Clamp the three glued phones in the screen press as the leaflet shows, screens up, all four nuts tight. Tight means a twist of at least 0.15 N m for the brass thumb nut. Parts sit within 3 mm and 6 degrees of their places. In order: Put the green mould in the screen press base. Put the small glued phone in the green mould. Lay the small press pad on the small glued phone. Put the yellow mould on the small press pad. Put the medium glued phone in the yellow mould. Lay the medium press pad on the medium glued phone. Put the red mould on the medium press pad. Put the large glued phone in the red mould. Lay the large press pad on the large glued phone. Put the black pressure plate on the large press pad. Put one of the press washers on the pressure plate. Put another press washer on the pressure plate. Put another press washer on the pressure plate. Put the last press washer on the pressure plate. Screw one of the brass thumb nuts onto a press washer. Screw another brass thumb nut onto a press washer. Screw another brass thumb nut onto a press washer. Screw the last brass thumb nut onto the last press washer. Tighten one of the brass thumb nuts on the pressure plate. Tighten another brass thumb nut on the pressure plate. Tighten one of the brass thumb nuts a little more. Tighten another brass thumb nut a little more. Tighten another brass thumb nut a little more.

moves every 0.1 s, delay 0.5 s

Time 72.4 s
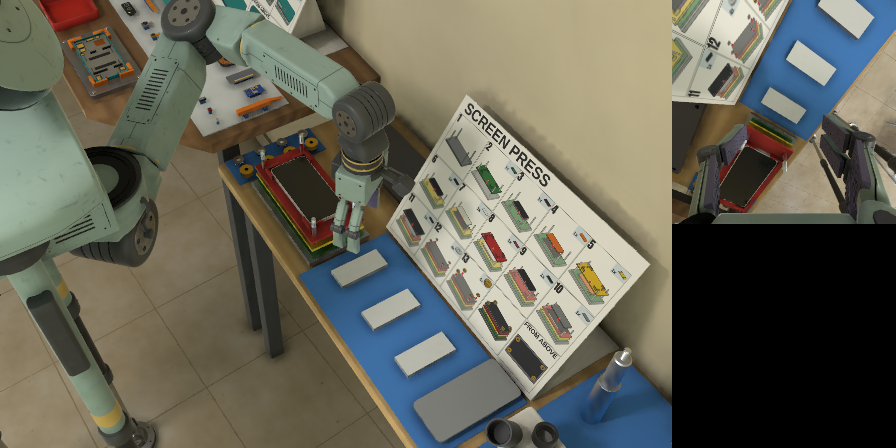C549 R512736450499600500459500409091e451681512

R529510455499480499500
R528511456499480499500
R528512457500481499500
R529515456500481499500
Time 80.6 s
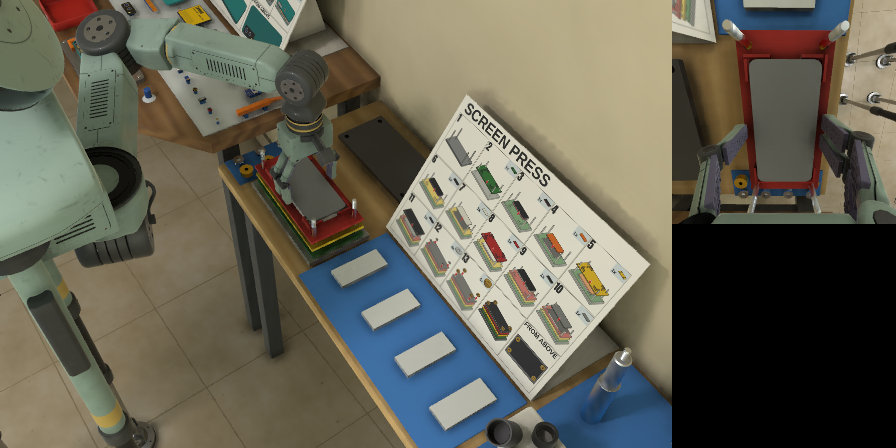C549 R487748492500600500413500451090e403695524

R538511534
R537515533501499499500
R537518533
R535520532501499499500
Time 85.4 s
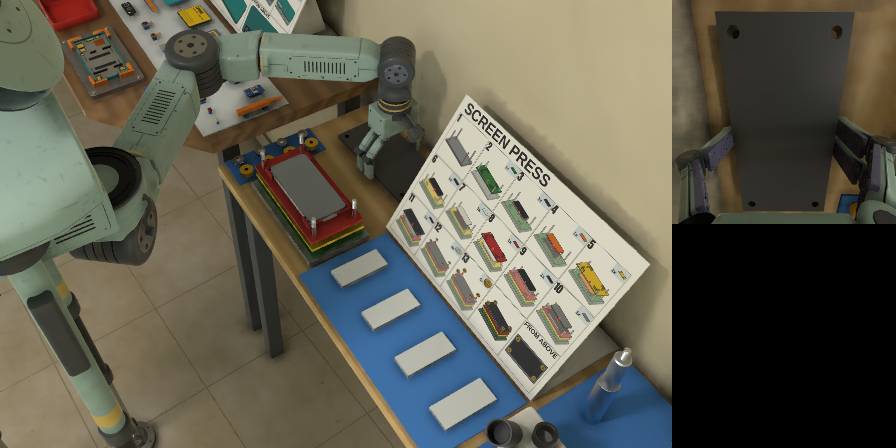C549 R528768522500600500415500448110e437706523

R485453487500501500500
R475453480
R468460474
R461469470
R458475467499501501500e466490501
R455482465499502501500
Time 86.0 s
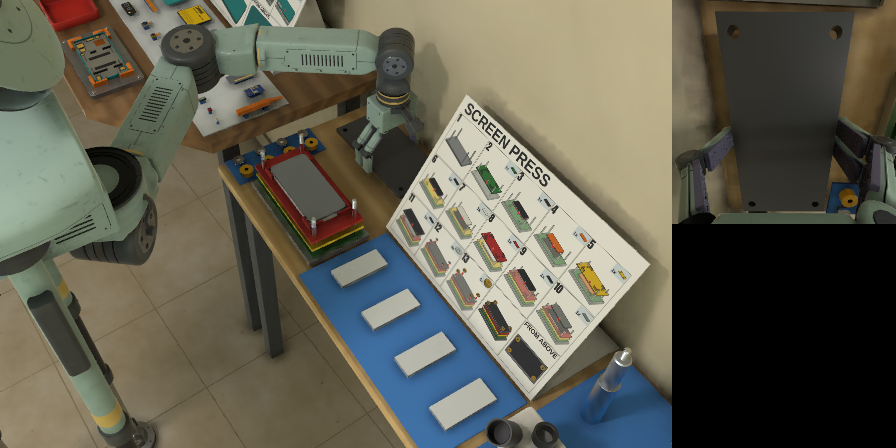C549 R526757520500600500415500448110e434700523

R454488465
R455495466
R458501468499501501500
R472508478
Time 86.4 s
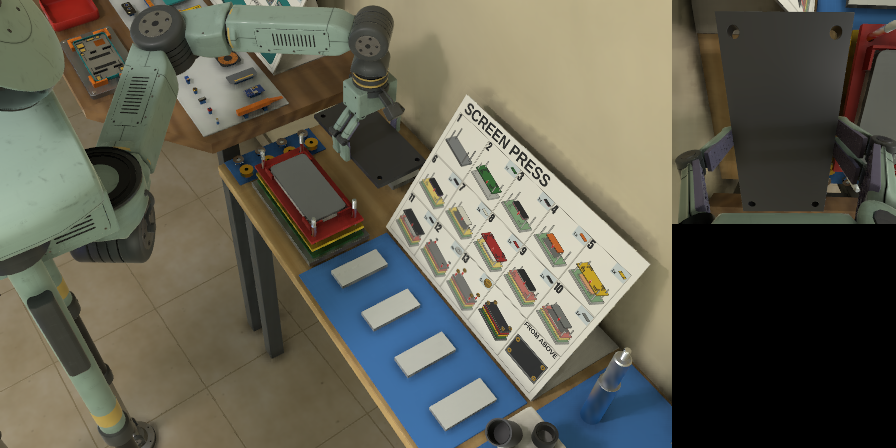C549 R511742509501600501414501448110e420692524

R485511488
R495509496
hold
hold
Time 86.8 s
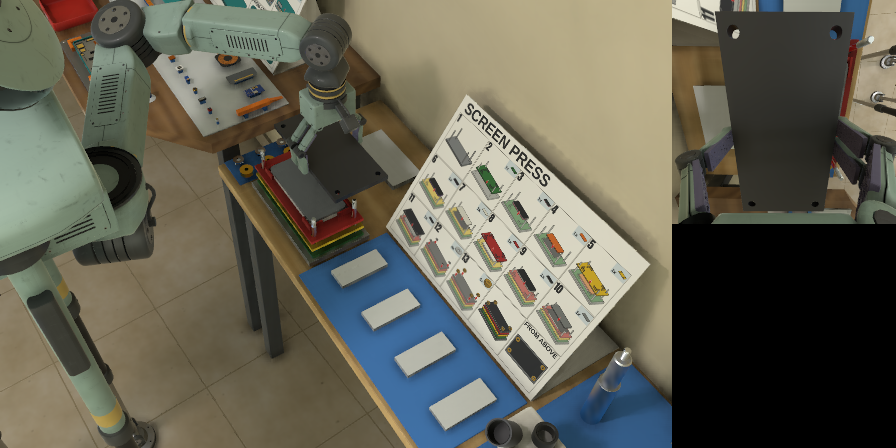C549 R492738495501600501413501450110e406691523

hold
hold
hold
hold
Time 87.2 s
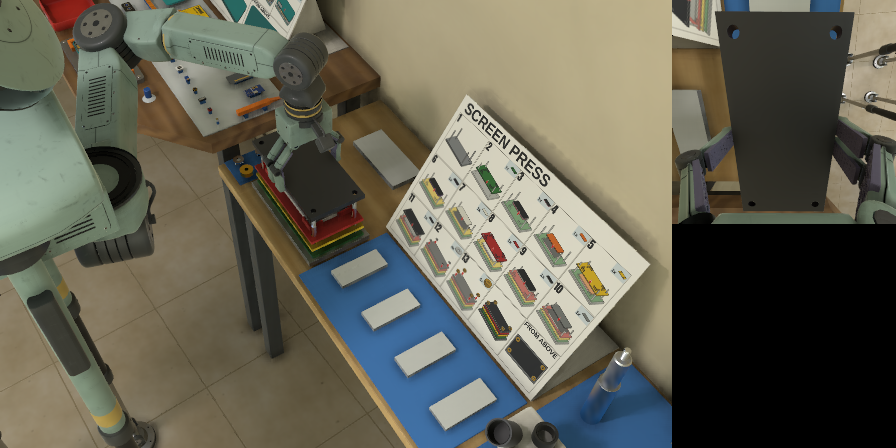C549 R486742491500600500413500451110e403692523

R500504500
R500508499
R500509499
R500507500
R500505500
R500501500
hold
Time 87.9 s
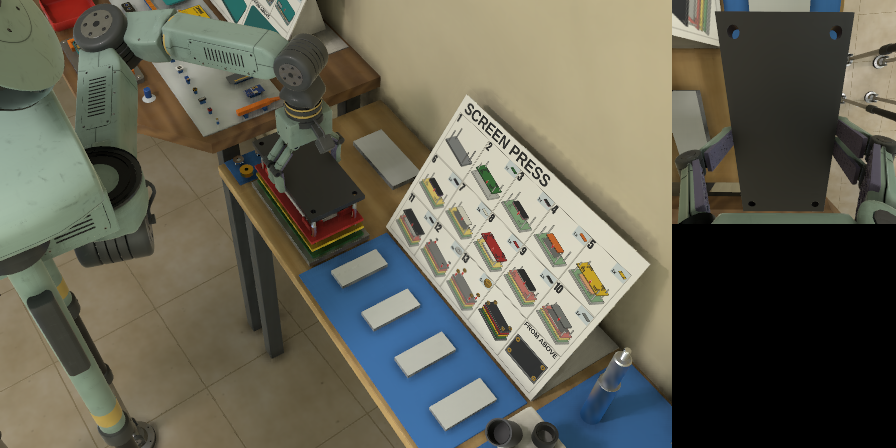C549 R486743491500600500413500451110e403694524

hold
R500503500
R500508500
R500512500
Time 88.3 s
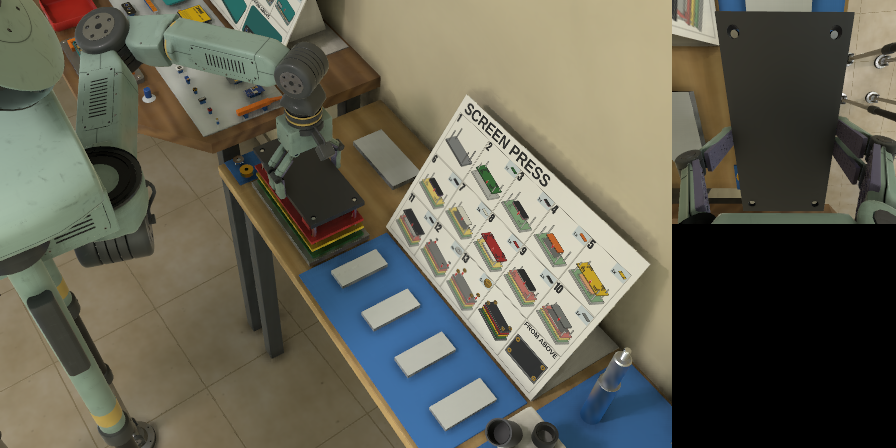C549 R486746491500600500413500451110e403695524

R500512500
R500510500
R499508500500500500514
R500504500
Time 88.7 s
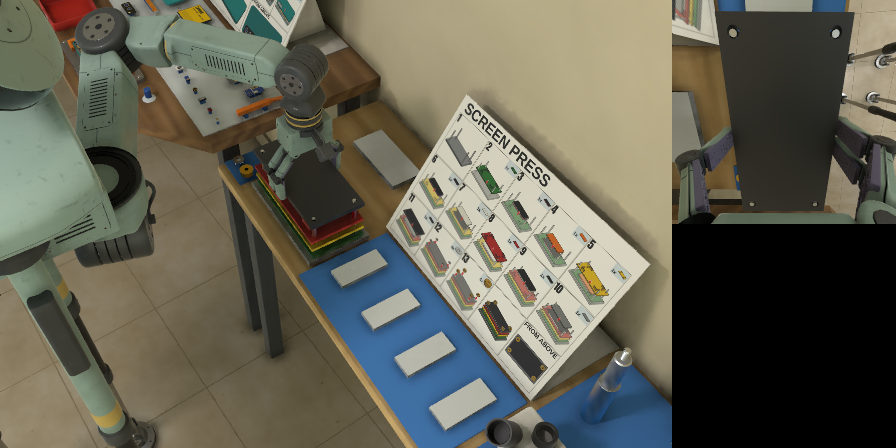C549 R486747491500600500413500451110e403695524

R500503500
hold
hold
hold
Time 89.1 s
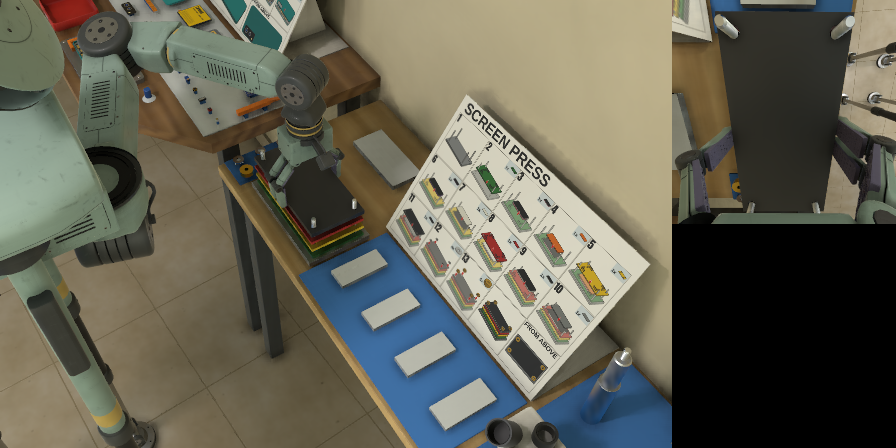C549 R486753491500600500413500451111e403698525

R500490500
R499477501500500500460
R497462503500500500460
R493452506500499500460
R486450512500498500460
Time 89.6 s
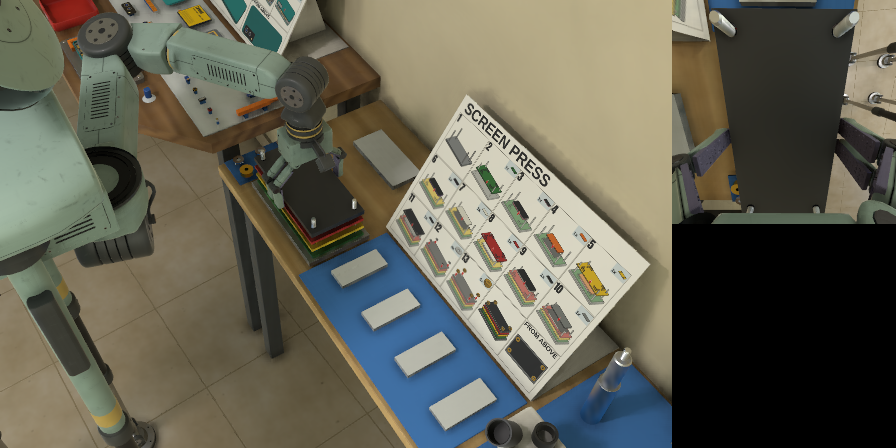C549 R486753491500600500413500451120e403698525

R478458519500497500460
R469475528500496500460e463487486
R463494533500495501460e454491483
R461512535500494501460e454506485
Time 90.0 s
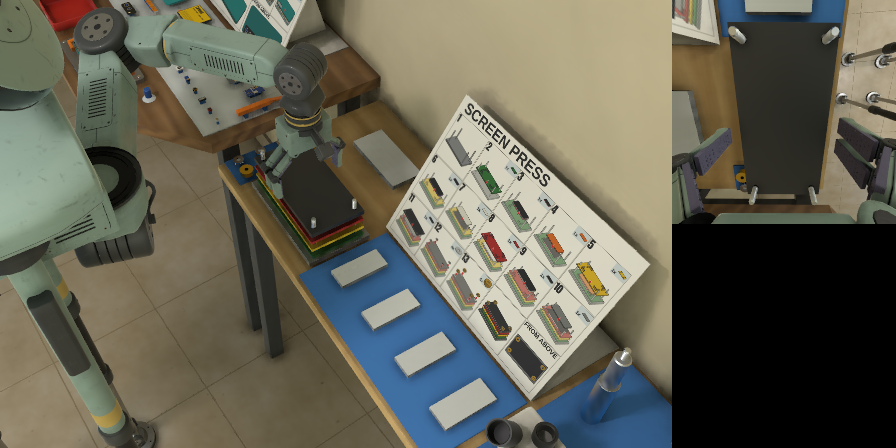C549 R486742492500600500413500451113e401691523

R462524534500494500460e457518487
R465533531500495500467
R466537528500496501500
R469541526500496501500
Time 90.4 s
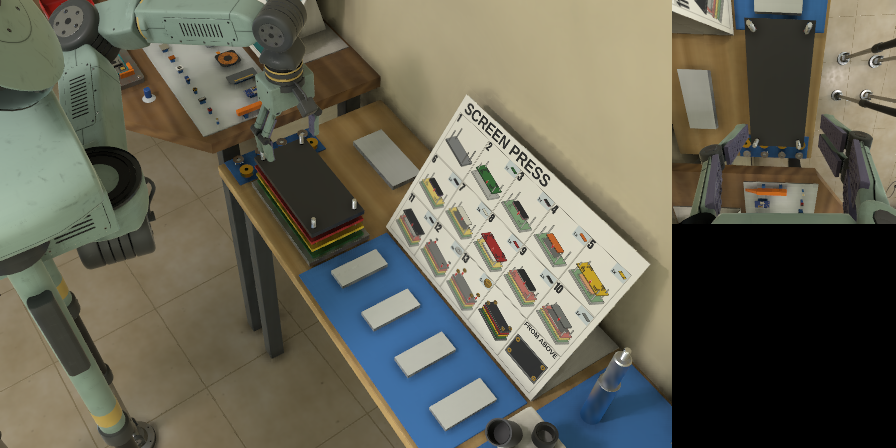C549 R476727501501600500416501446078e386686518

R473543524501496501500
R482536516
R491525508501499500500
R496513503
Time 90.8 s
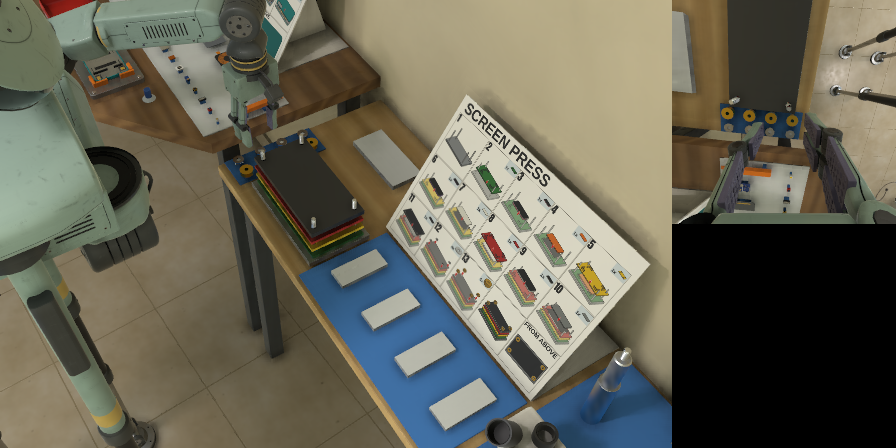C549 R460738515501600500420500440042e369696513

R499504501
hold
hold
hold
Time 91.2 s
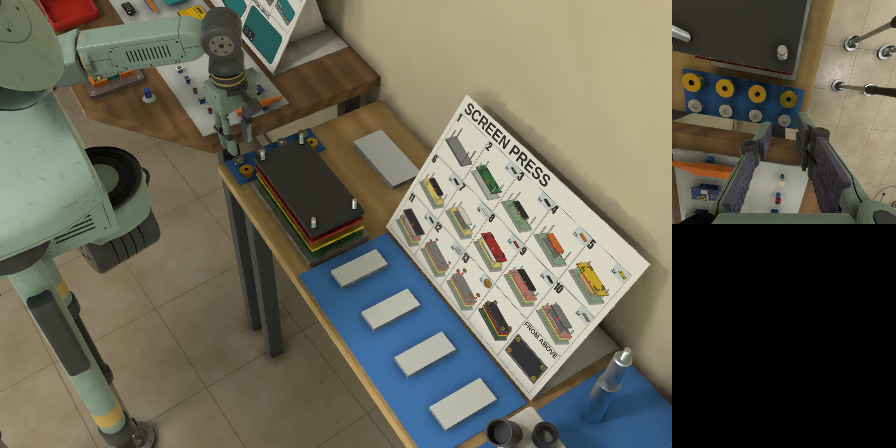C549 R451754524500600500423500437032e362705510

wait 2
R500505500
R501511500
R501515500
R500516500
R500514500
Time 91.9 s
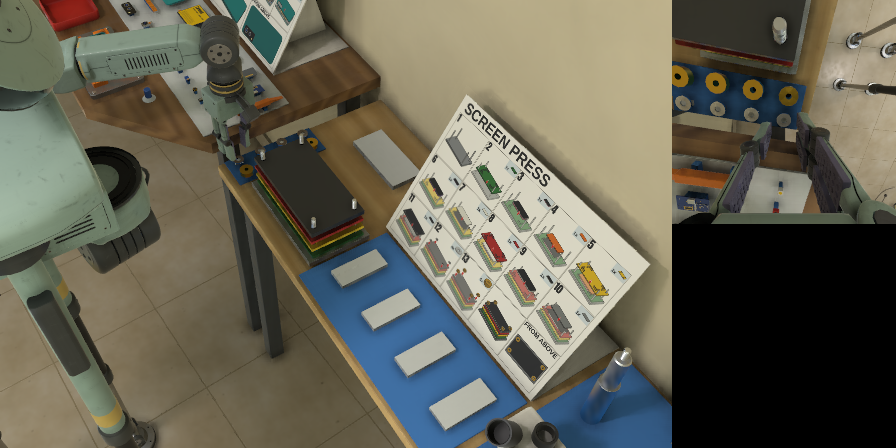C549 R450756524500600500423500436032e361705510

R500510500
hold
hold
hold
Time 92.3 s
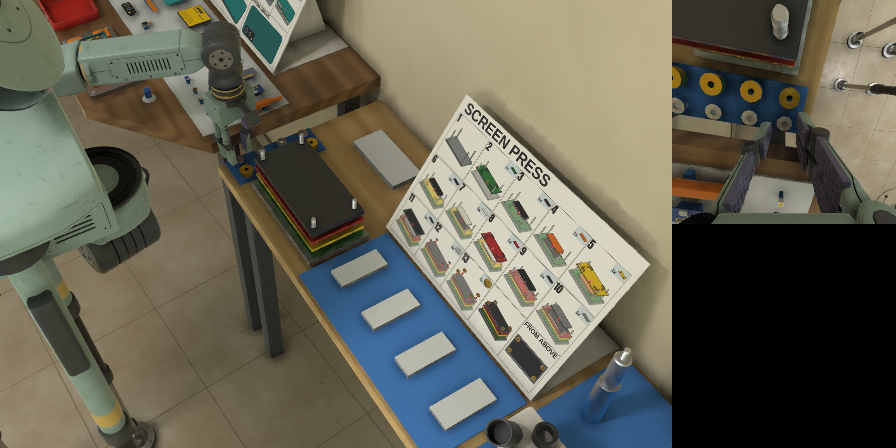C549 R451761524500600500423500437032e361708510

R500500501500500500485
hold
R500500500
hold
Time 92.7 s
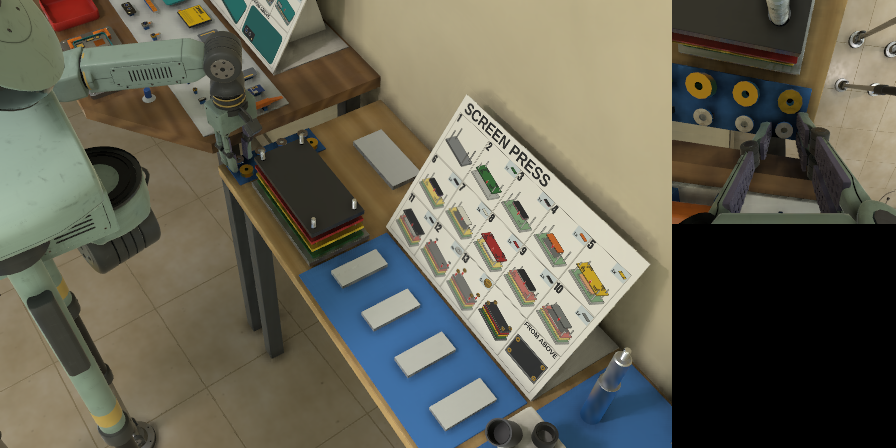C549 R451764524500600500423500436032e361709510

hold
hold
R500500500500500500495
hold
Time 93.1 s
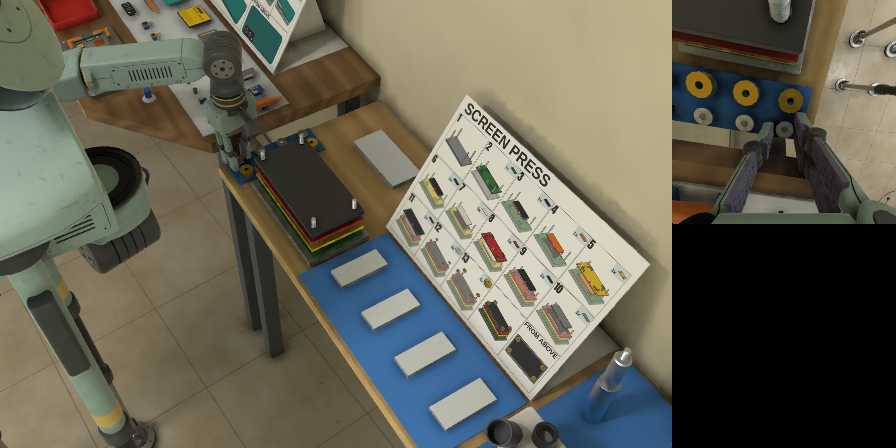C549 R451764524500600500423500437020e361709510

hold
hold
hold
R500492500
R501482499
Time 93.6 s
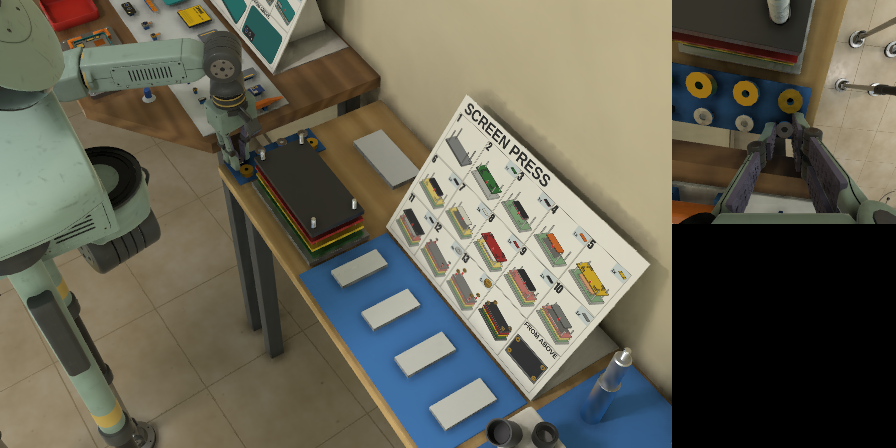C549 R450764524500600500423500436020e361709510

R503469495
R506459491
R510455484
R515457478
R519462471e517460501
R522468467e519459500
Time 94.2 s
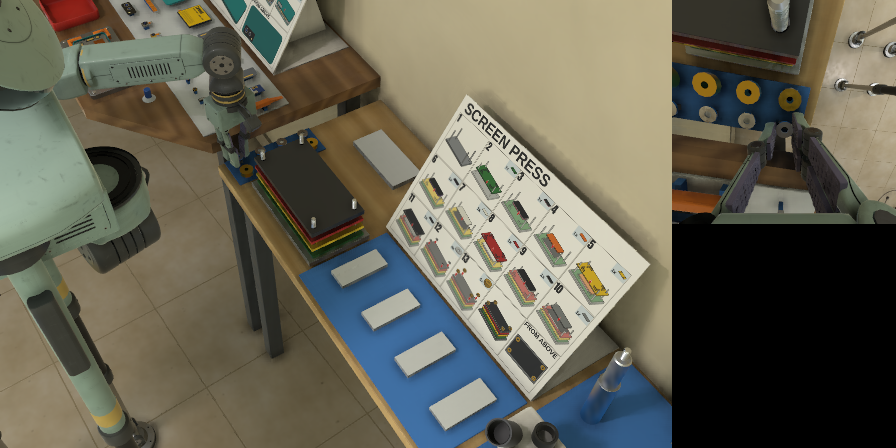C549 R451761524500600500423500436020e361707510

R526472463e525468504
R528477461e530483510
R528482459
R528486458
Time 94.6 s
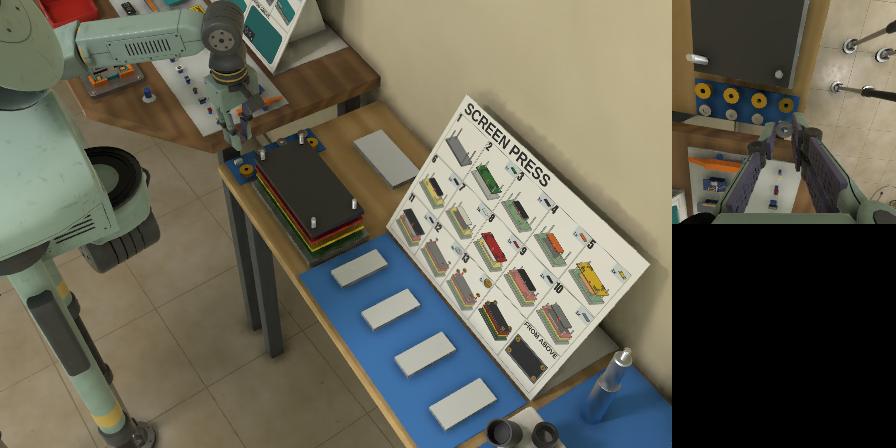C549 R455741516500600501423501437020e367693511

R529490458
R530493457e544490511
R529497458e550504516
R530502457e553505514
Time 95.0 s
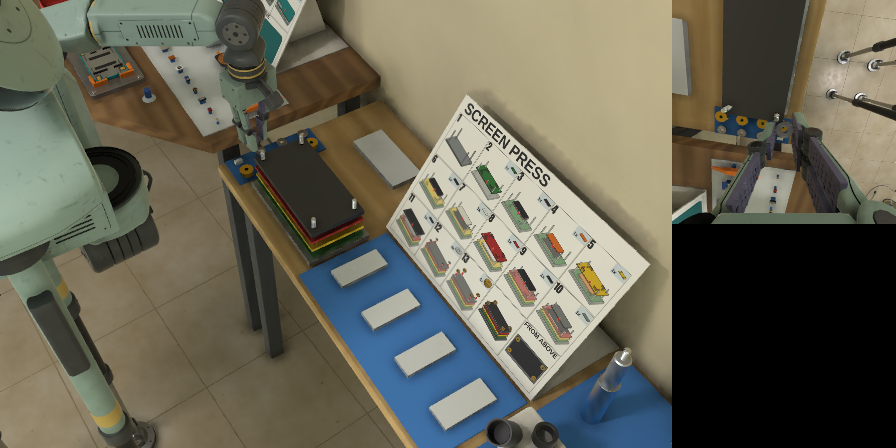C549 R466730500500600501423500436020e379682513

R528508459e555509511
R524513464e548508506
R516516476
R508515489
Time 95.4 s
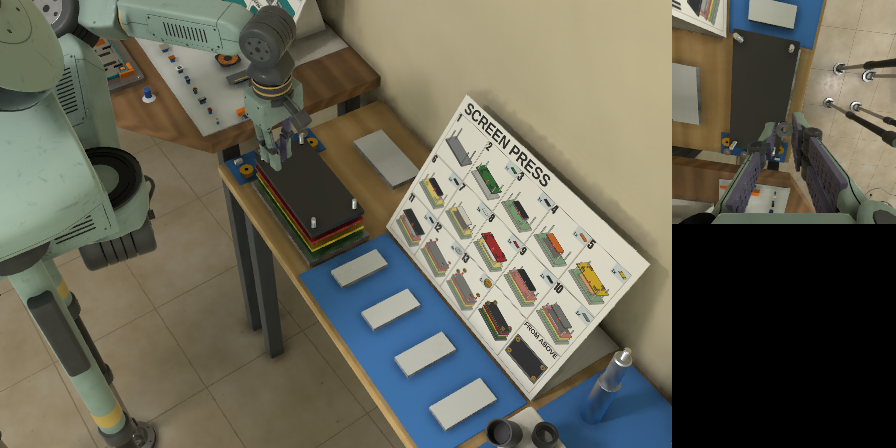C549 R476726484500600501423500436020e392676515

R503509497
R501504500
hold
hold
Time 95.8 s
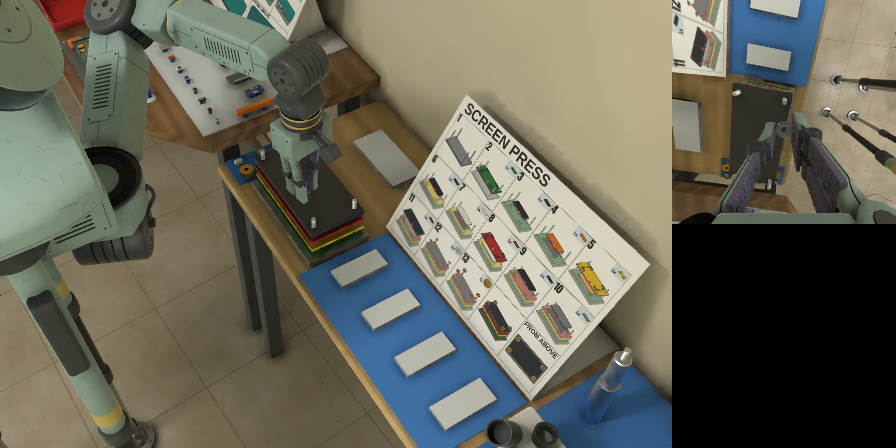C549 R488729466499600501423500437020e417679519

hold
hold
hold
R500508501
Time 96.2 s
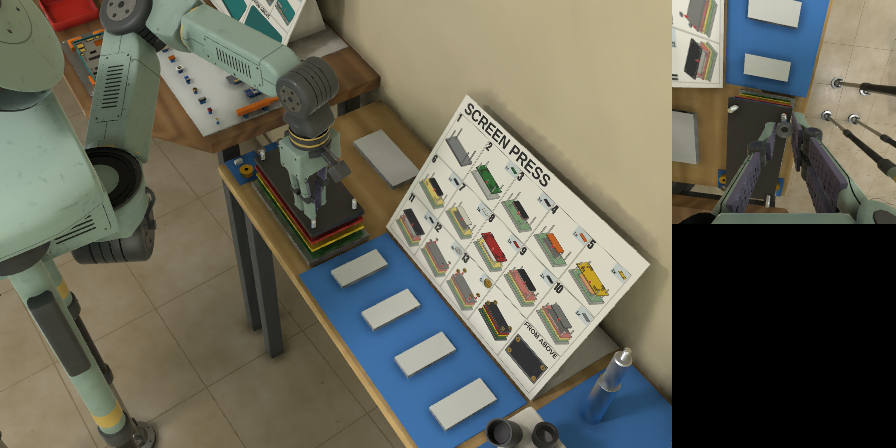C549 R489733464500600500423500437020e418680520

R500516501
R500519500
R500518500
R500512500
R500508500
R500505500
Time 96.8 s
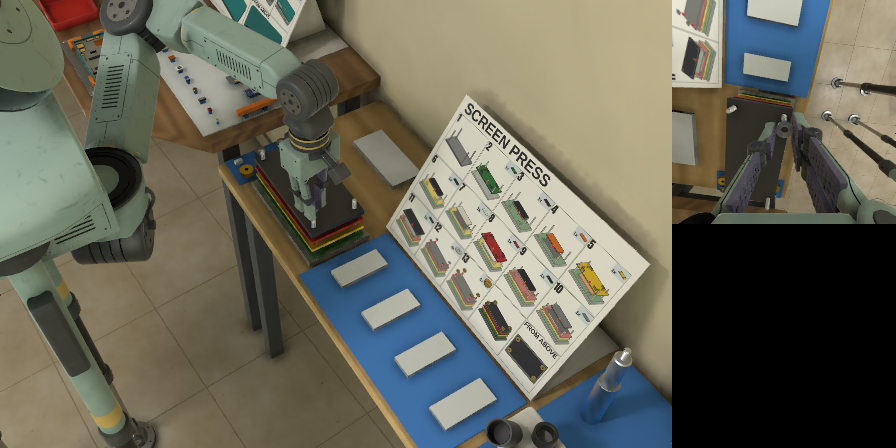C549 R489736465500600500423500436020e418681520

R500504500
R500503500
R500501500
hold
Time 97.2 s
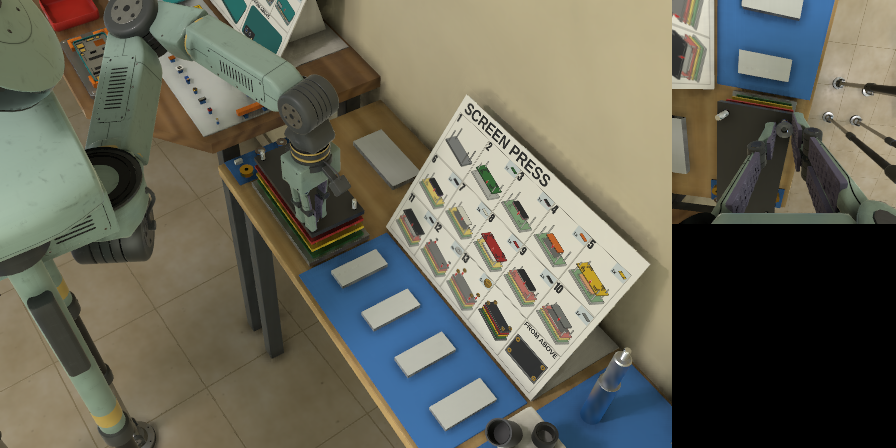C549 R489742465500600500423500436020e419683521

hold
R500503500
R500506500
R500507500
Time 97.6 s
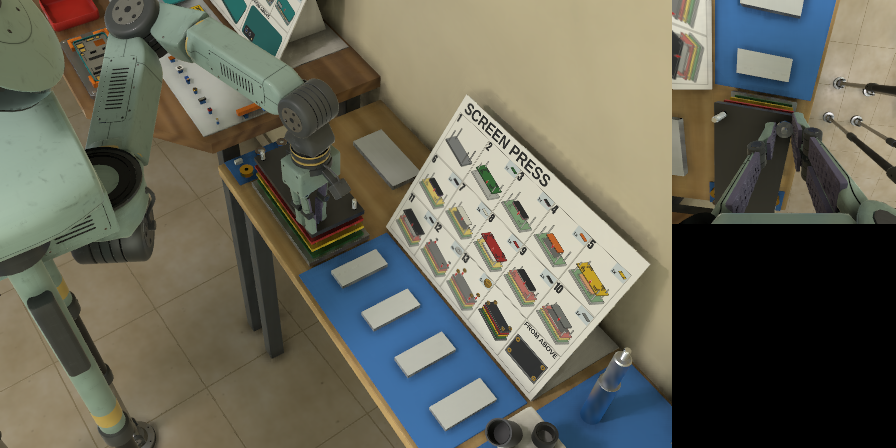C549 R489743465500600500423500436020e419684521

R500506500500500500514
R500504500
hold
hold
hold
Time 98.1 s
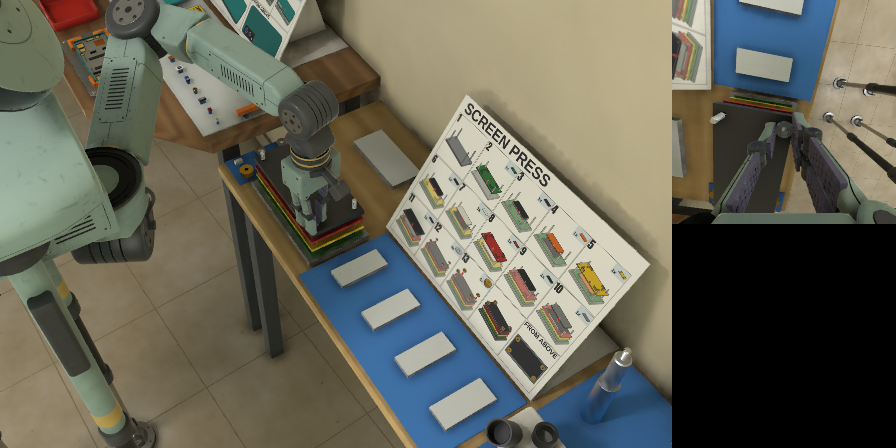C549 R489744465500600500423500437020e419684521

hold
hold
hold
R500492501
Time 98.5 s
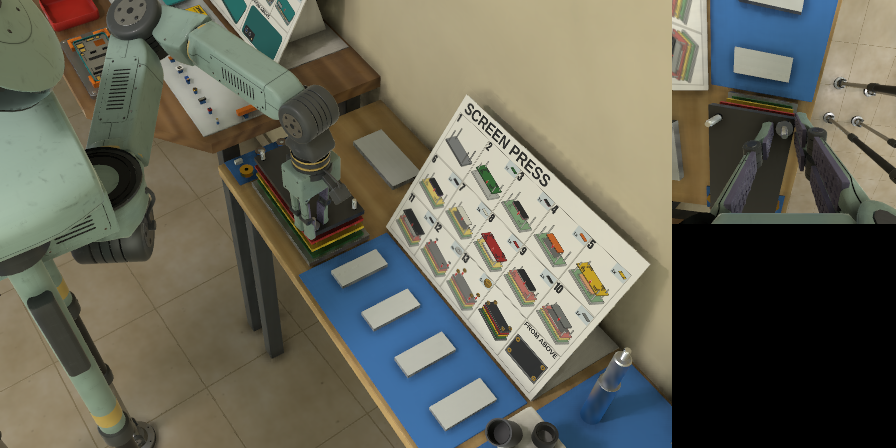C549 R489746465500600500423500437031e419685521

R499483505500500500497
R493474516
R487470528500501500500
R482474539
R479482545500502500500
R478490548
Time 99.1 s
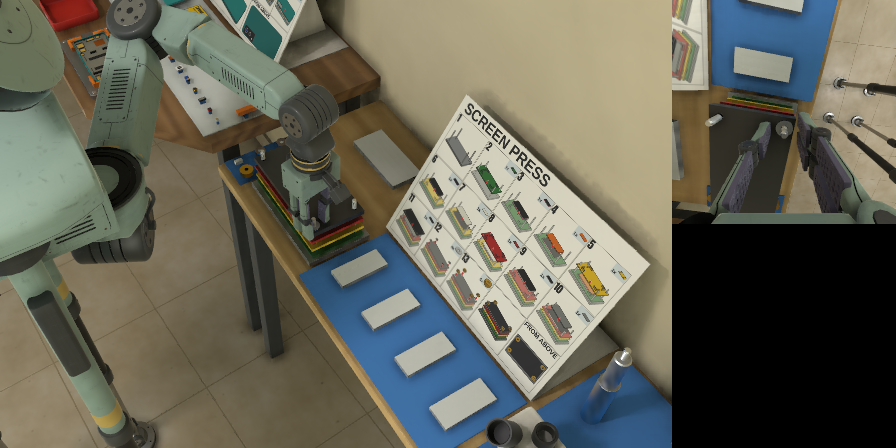C549 R489743465500600500423500436034e418684521

R477495549500502501500e462513497
R478501549500502501500e461501491
R478504549501502501500e464499489
R478508549501502500500e468506490
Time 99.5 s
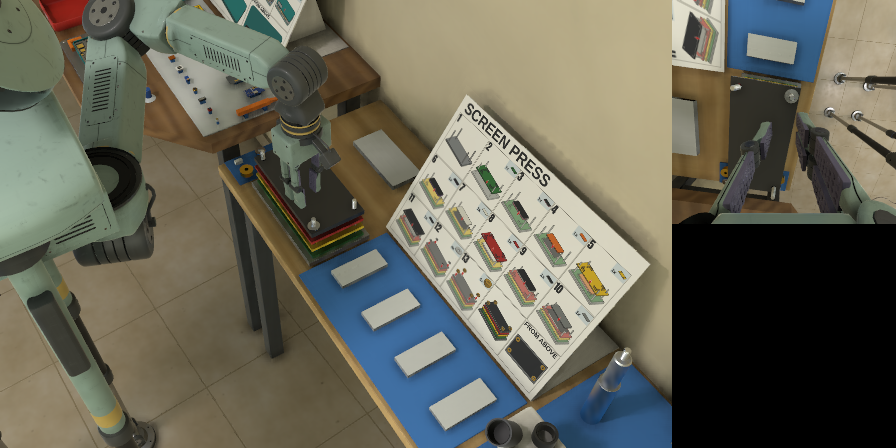C549 R484732478501600500422501437031e403685521

R478512548500502500500e471502489
R479516547e475502490
R480521545501502500500e481510494
R483530539
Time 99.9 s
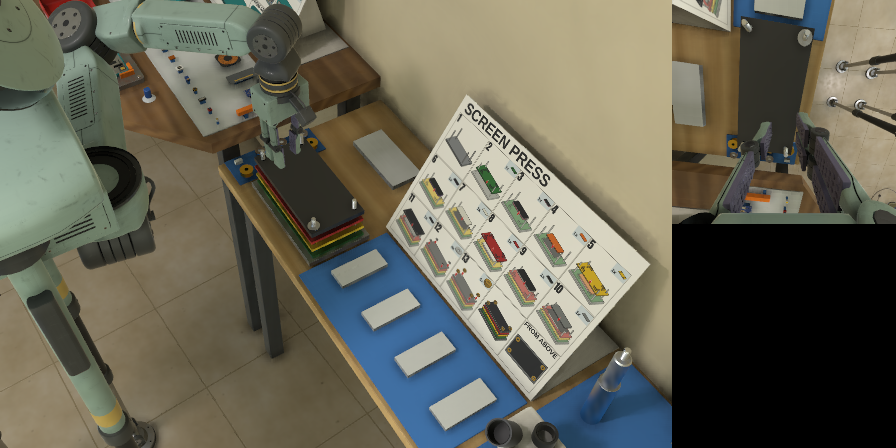C549 R476731496500600499420500439031e391688520

R486535531501501500500
R491532519
R497523509
R500512502
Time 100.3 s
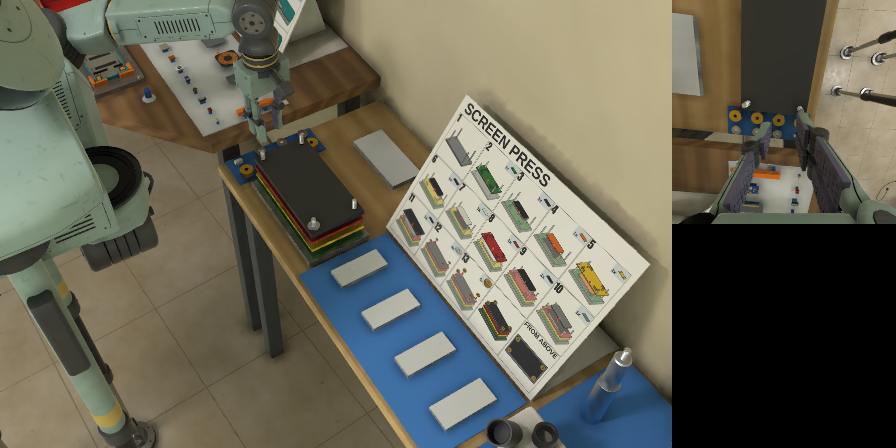C549 R466736519500600499419500442031e376691515

R500505500
hold
hold
hold
